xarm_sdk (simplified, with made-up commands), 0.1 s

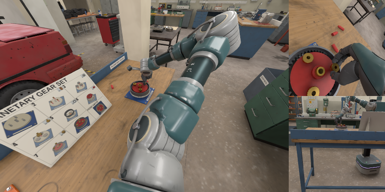R 187 -668 931, 1 0 -100, 14 -99 1, 19, tips 15 30 124, 24 63 125, 6 63 124, -10 42 56, -22 42 51. Base. Head -78 46. Camera 66 -85 1395, 14 -68 -72, -98 -21 0
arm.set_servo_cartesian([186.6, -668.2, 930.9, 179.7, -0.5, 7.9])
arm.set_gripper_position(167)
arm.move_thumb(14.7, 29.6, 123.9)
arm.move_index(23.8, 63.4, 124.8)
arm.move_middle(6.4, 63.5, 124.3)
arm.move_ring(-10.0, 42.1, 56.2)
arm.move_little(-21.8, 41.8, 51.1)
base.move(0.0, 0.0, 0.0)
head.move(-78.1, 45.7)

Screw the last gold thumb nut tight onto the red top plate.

arm.set_servo_cartesian([186.6, -672.2, 931.6, 179.6, -0.4, 7.8])
arm.set_gripper_position(38)
arm.move_thumb(16.7, 35.6, 121.9)
arm.move_index(22.7, 61.4, 123.8)
arm.move_middle(6.4, 61.5, 123.4)
arm.move_ring(-10.0, 43.1, 56.2)
arm.move_little(-21.1, 40.9, 51.8)
